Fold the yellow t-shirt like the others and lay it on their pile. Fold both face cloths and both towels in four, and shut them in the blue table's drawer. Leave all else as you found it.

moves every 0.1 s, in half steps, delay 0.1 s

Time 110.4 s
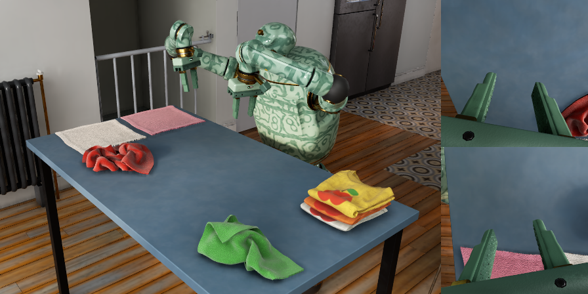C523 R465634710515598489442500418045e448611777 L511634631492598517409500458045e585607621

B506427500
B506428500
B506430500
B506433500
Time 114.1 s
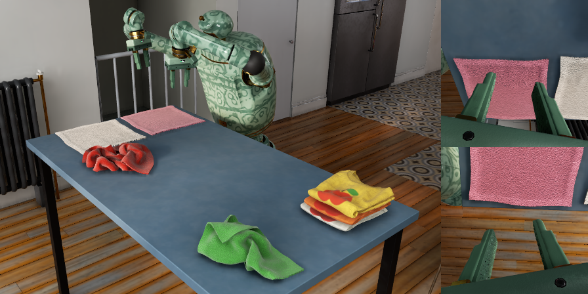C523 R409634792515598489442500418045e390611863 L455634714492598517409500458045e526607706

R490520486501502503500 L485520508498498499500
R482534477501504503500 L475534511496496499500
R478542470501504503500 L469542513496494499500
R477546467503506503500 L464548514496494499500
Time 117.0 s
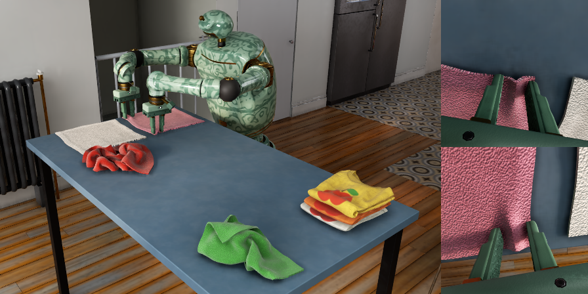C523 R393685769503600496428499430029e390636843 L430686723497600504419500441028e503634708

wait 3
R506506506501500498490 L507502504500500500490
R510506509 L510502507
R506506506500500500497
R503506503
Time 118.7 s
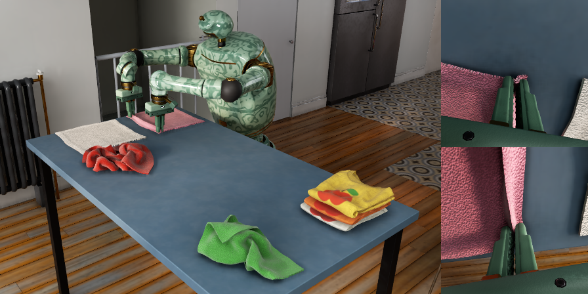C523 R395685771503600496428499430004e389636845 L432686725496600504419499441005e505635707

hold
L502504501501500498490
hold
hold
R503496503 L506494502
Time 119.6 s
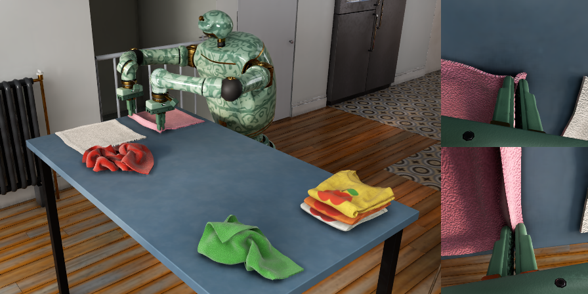C523 R396682772503600496428500430004e389635846 L434683726497600504419500441004e506633707

R523462520 L524462518
R523464520500500500500 L525462519499500502500
R525466521 L527464521
R527466521497502501500 L528468524497500501500
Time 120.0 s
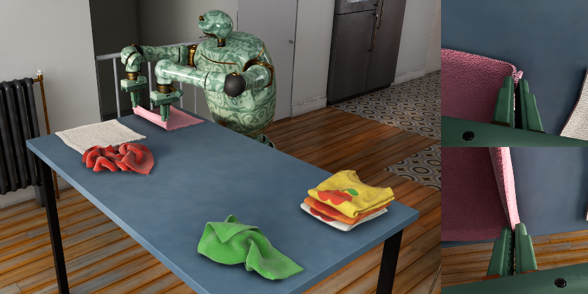C523 R402673776503600496428499430004e388629849 L439674730496600504419499441004e510627705

R528470524 L530472524497500501500
R531478527497500501500 L531476527499502504500
R534484530 L533484528499500504500
R536492531499500502500 L535494528
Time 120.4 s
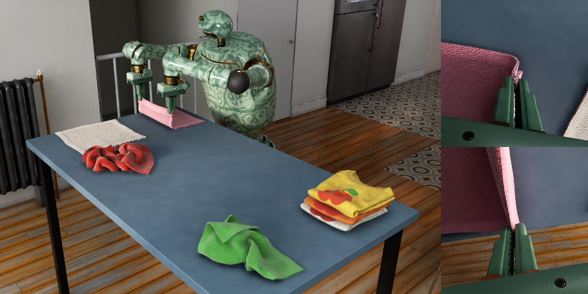C523 R408668781501600494428497431004e388627854 L446668736494600502419497441004e514625704

R536500531499500502500 L536500531497500501500
R536504531499500502500 L536502531
R536502531497500501500 L536502531499500502500
R536504531497500501500 L536504531499500504500
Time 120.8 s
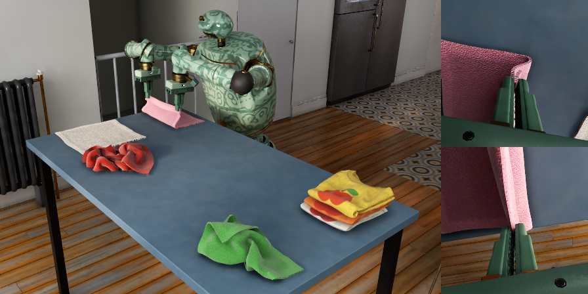C523 R416667788500600493428495431004e387629857 L453668742493600501419495441004e517626703

R536508531499500502500 L536508531
R535514528499498504500 L535516528497500501500
R531522527 L532524525497500501500
R528530524497500501500 L528530524497500503500
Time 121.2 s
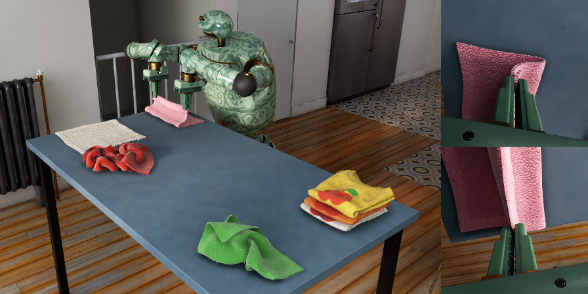C523 R423670794497600491429492430004e386631859 L461671748491600499420492441004e519629702

R525534521497500503500 L524532523499500504500
R523534520497500503500 L521534519499500504500
R522534517497500503500 L520536517496500505500
R515530513497500503500 L515530513496500505500
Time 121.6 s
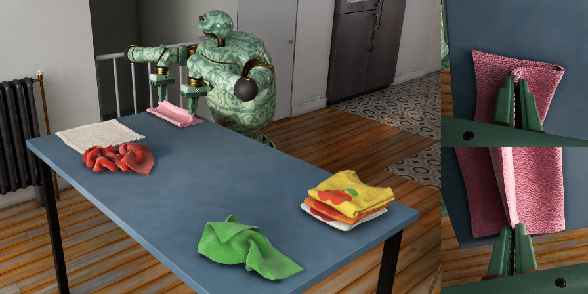C523 R428677798495599489429489431004e386636860 L466678753488599498420489441004e520634701

R508524509497500503500 L510522507
R505512504 L505512504
hold
L500500500497500501500
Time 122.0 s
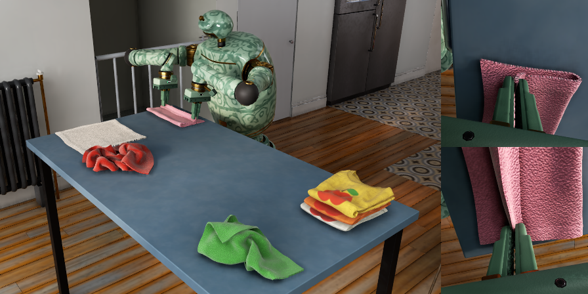C523 R430682800494599487429486431004e386638860 L467682754486599497420487441004e521636701

hold
hold
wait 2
R499500502
R499502502 L500500500
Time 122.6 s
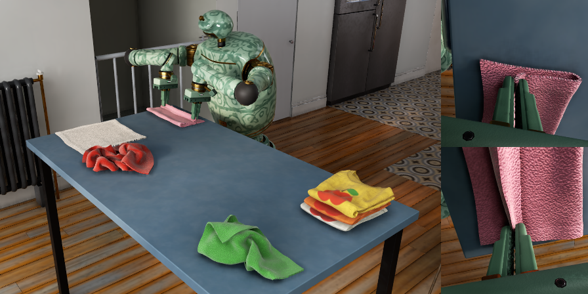C523 R430682800494599487429487431004e386638860 L467682754486599496420486441004e521636701

hold
R500500500
hold
hold
R503500503501500498521 L504500501503500499521
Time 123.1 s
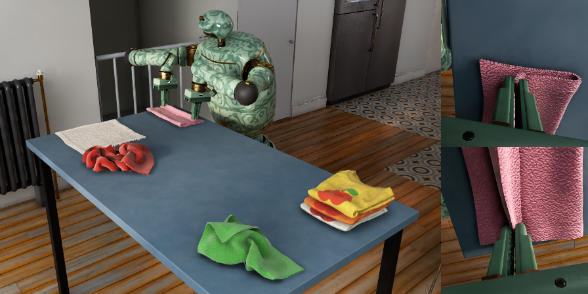C523 R430682800494599487429487431004e386638860 L467682754486599496420486441004e521636701

R506500506503500497500 L507500504504500495500
R508498507506500496500 L508498507504500495500
R506498506506500496500 L508498507504500495500
R505498504
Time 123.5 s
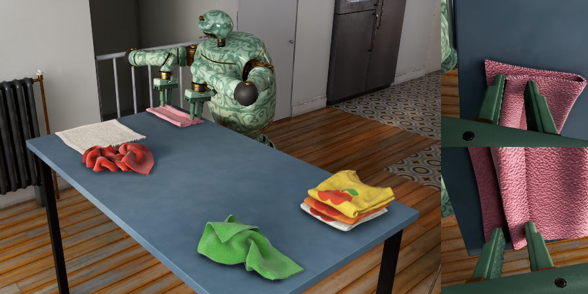C523 R431682801497599490429491431025e386639860 L469682755489599499420491441025e521636701

hold
hold
hold
R510500509504500495500 L510498509504500495500
R522500517510500489500 L521498519508500488500
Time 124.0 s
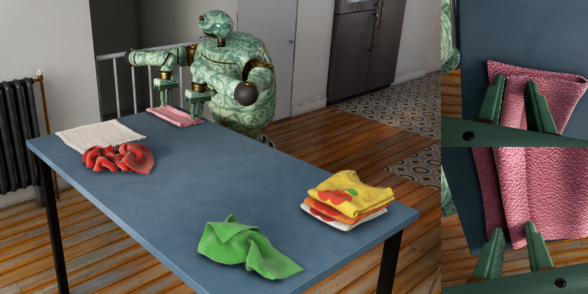C523 R431682801498600491428492431025e386639860 L469682755490600499420492441025e520636701

R533498528516500484500 L533498528512500481500
R538492531519500481500 L538494531516502478500
R528478524516496484500 L531482522514504482500
R513466513509492490500 L516468509507506490500
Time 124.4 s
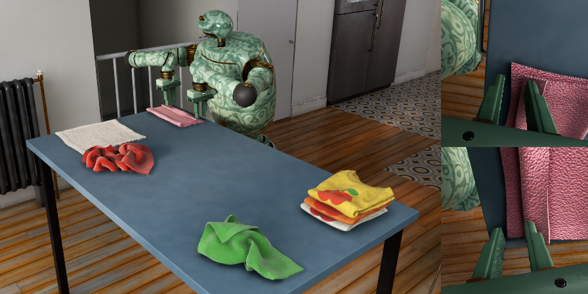C523 R438681807510600502429508430025e386640859 L476681761504600509419508442025e519638701

R499458502503490497500 L506460496503506497500
R490454497500490500500 L499456489500506500500
R486456491497488501500 L497456482497506501500
R484464491497486503500 L496458480497506503500
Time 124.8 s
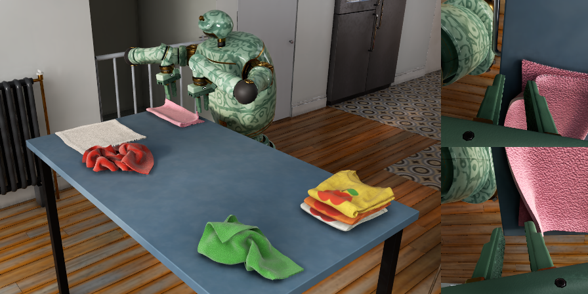C523 R438673807512599505434512426025e386636858 L477674760507599511417512445025e520634701

R487474489497478503500 L496466480
R489480490497470503500 L493474477497500503500
R487484487496464505500 L490478472496500505500
R485486487496464505500 L490478467496500505500
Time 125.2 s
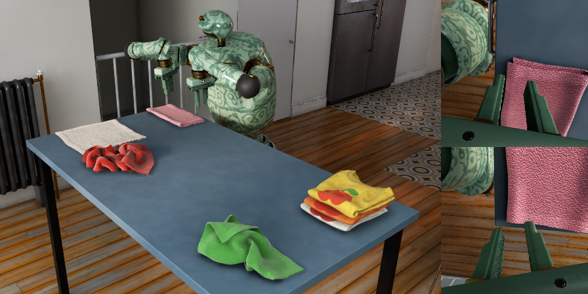C523 R434666805508600505449508414025e387628857 L475666755504600509416508447025e524627701

R487486483494464504500 L487478462496500505500
R485488481494466504500 L486478460496500505500
R483488480496468505500 L486478458496500505500
R485490481497468503500 L487478456
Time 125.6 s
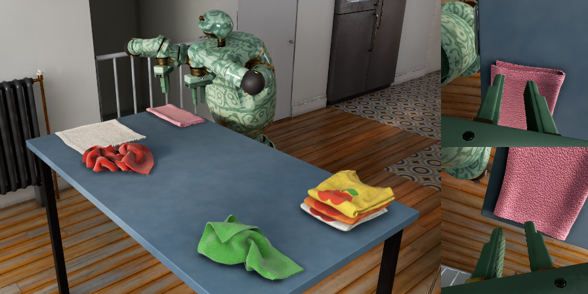C523 R431664801504600503473504404025e388623856 L472661746501600507415504447025e528624701

R485490481497470503500 L484480457497500503500
R487492481497472503500 L484482459497500503500
R490494484497478503500 L488486465497500503500
R493496489497484503500 L493488475
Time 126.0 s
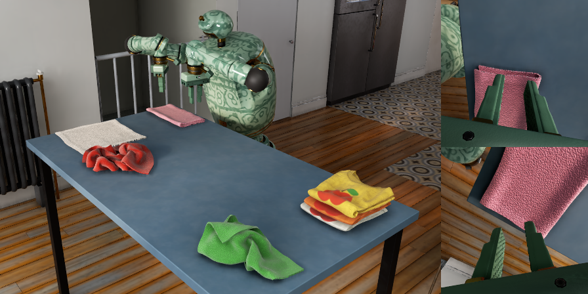C523 R428662796501600502495502400025e389620855 L469658737498600505415502447025e531622701

R496496494497492501500 L497492489
R498498499 L499498497499500502500
hold
hold
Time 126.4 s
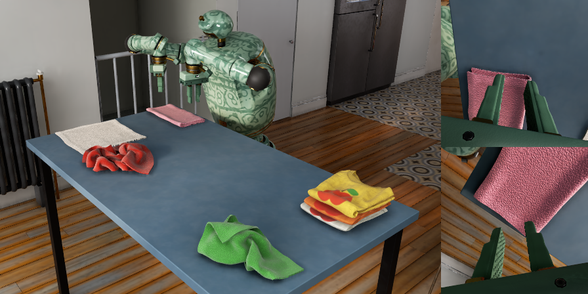C523 R427662795500600500500500400025e389620855 L468657735497600505415500447025e531621701

hold
hold
L501498503
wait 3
R500504500500492500520
R501512498500484500500
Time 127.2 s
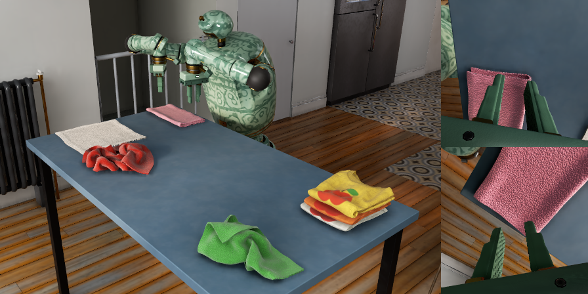C523 R427662795500600500501500400025e389620855 L468656735497600505415500447025e531621701

R499518497500474500500
R499524496500466500500
R499526496500464500500
R499524497500464500500
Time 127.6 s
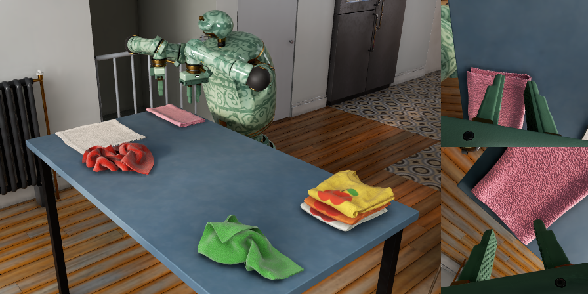C523 R427666794500600500518500402045e388621855 L468657735497600505415500447025e531621701

R499522497498464499500
R499522497498464499500
R499524497500464500500
R501524498500464500500
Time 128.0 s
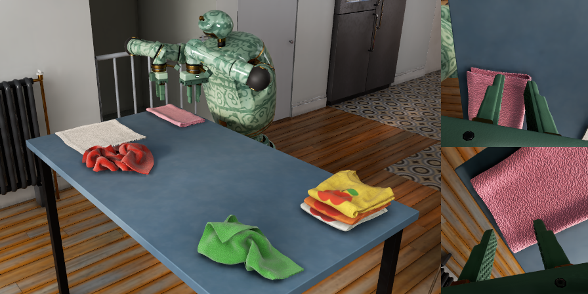C523 R426672794500600500547500412045e388624855 L468656735497600505415500447025e531621701

R500526500500470500500
R500528500500478500500
R502536501500488500500
R502544501
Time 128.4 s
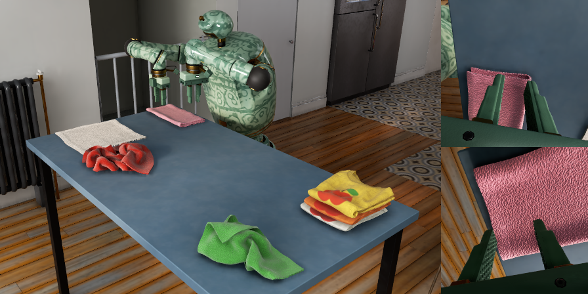C523 R426678793500600501564500423045e388627854 L468656735497600505415500447025e531621701

R501538503
R501526503
R500512500
R501508503500500500500
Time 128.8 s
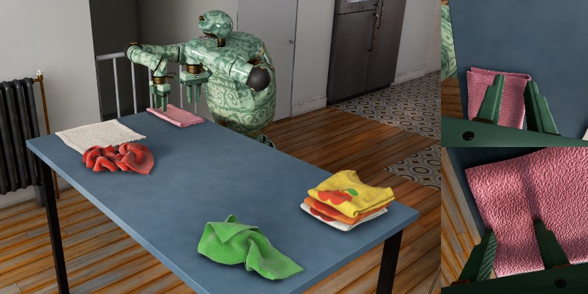C523 R426684793500600500564500423045e387630854 L468656735497600505415500447025e531621701

hold
hold
R505508497502500501490
R506508494502500501490
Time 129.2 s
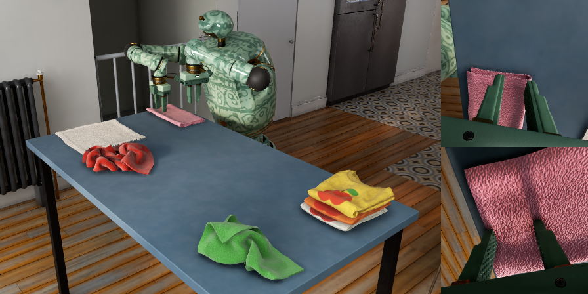C523 R426684793500600500564500423045e387630854 L468657735497600505415500447025e531621701

R506508494502500501496
hold
hold
hold
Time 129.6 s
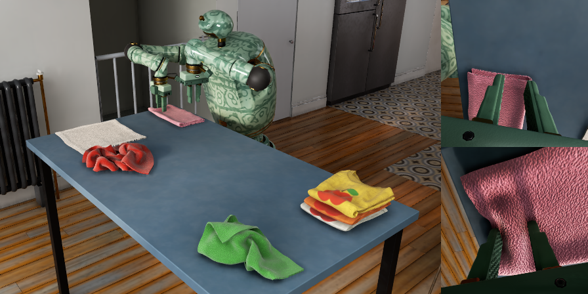C523 R427684792500600500564500423032e388630853 L468656735497600505415500447025e531621701

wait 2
R506508496500500500490
R509508492500500500490
R506508494501500498490
hold
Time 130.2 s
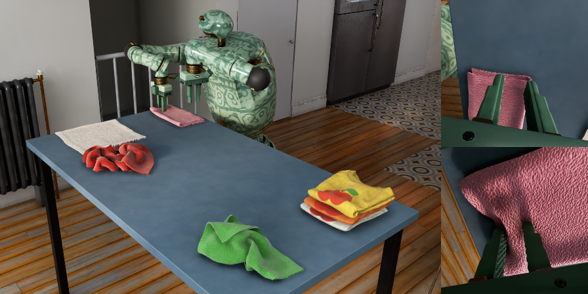C523 R428684791500600500564500423020e388630851 L468656735497600505415500447025e531621701

R503508499
hold
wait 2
R506508494500500500490
R509508490500500500490
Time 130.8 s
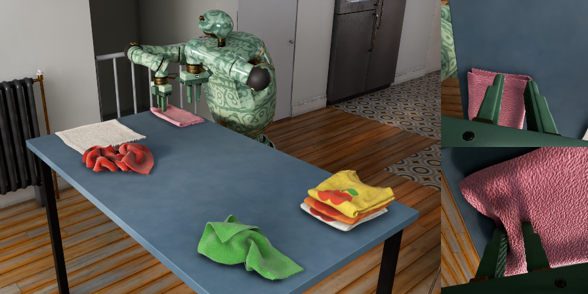C523 R428684791500600500564500423020e388630851 L468656735497600505415500447025e531621701

R509508492500500500493
R505508497500500500493
R503508499500500500495
R502508501500500500495
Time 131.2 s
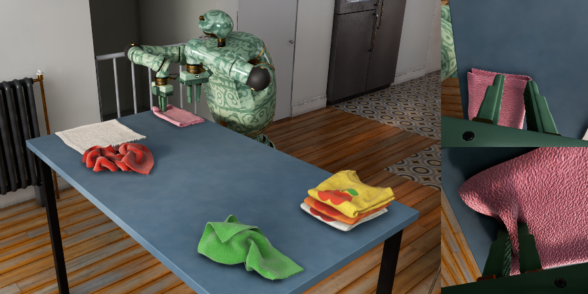C523 R429684789500600500564500423010e388630849 L468656735497600505415500447025e531621701

R502508501501500498495
hold
hold
R505498497 L502500494500498500500
R508486494 L502500486
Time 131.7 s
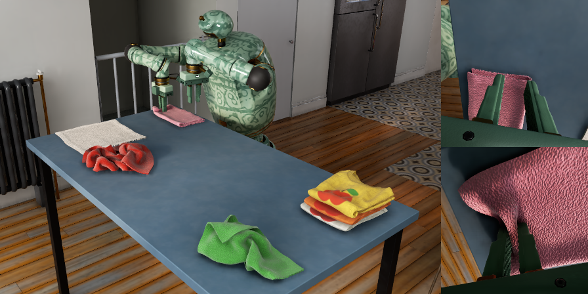C523 R429684789500600500564500424010e388630849 L468656735497600505415500447025e531621701

R513472487 L502498475500496500500
R517462480 L498498472
R520458477501500503500 L494498473500496500500
R521460475 L490500474
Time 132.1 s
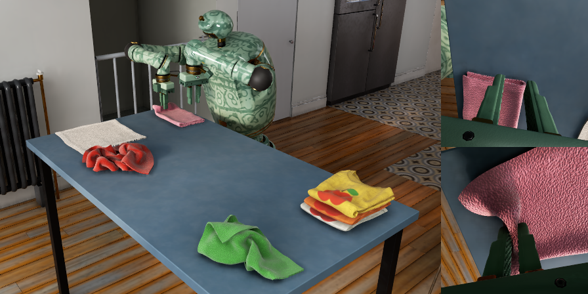C523 R432678786500600500564500423010e391625844 L468656729497600505417500445025e533621700

R521462475501500503500 L486500477
R523464474 L484498478
R526468473501500503500 L480498479
R527472469503500503500 L478500478
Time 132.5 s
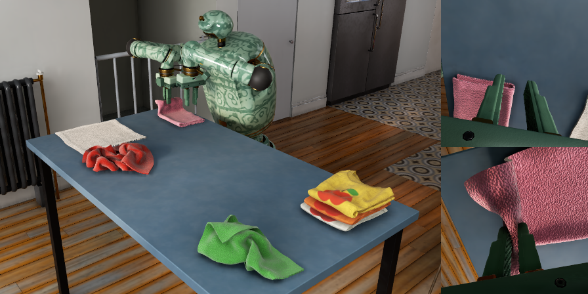C523 R437670781499600501564502424010e395620836 L464656724497600505417501444025e532621701

R529482467503500503500 L476500477
R530492466503500503500 L476498476
R531500464503500503500 L476498476
R531504462503500503500 L477500474
